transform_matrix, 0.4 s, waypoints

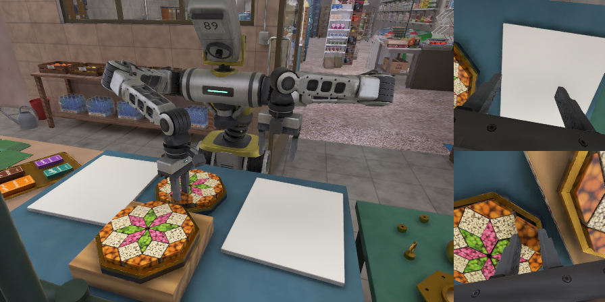R 467 23 72, 0 0 -100, 98 -20 0, 26. L 306 253 156, 0 -1 -100, 11 99 -1, 80. Base. Camera 1028 348 518, -85 -29 -44, -32 95 0
right matrix: 0.197 0.980 0.004 0.467 0.980 -0.197 -0.001 0.023 0.000 0.004 -1.000 0.072; gripper: 0.026
left matrix: -0.994 0.113 0.002 0.306 0.113 0.994 -0.006 0.253 -0.003 -0.006 -1.000 0.156; gripper: 0.080
base: 0.000 0.000 0.000

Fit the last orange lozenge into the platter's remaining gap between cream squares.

right matrix: 0.206 0.979 0.003 0.464 0.979 -0.206 -0.001 0.022 0.000 0.004 -1.000 0.051; gripper: 0.023
left matrix: -0.994 0.113 0.002 0.306 0.113 0.994 -0.006 0.253 -0.003 -0.005 -1.000 0.156
